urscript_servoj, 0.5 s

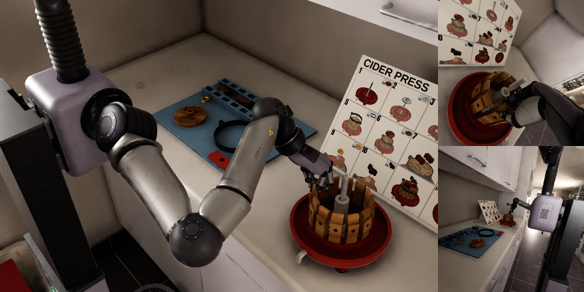R joints 137 109 53 131 -134 -102 85, 361 -416 148, 6 1 -100, 39 -92 2, 4, tips 12 29 104, 20 44 106, 5 47 105, -9 36 47. Torso joints 841. Base. Camera -233 -891 868, 46 63 -63, 78 -63 -7
servoj([2.3921, 1.9043, 0.9326, 2.2914, -2.3369, -1.7717, 1.4808])
rq_move(244)
set_thumb([0.012, 0.029, 0.104])
set_index([0.020, 0.044, 0.106])
set_middle([0.005, 0.047, 0.105])
set_ring([-0.009, 0.036, 0.047])
set_torso([0.841])
set_base([0.000, 0.000, 0.0000])

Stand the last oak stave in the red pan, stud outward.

servoj([2.3841, 1.9015, 0.9232, 2.2868, -2.3451, -1.7672, 1.4826])
rq_move(255)
set_thumb([0.014, 0.041, 0.100])
set_index([0.019, 0.038, 0.103])
set_middle([0.005, 0.042, 0.103])
set_ring([-0.009, 0.036, 0.048])
set_base([0.000, 0.000, -0.0003])
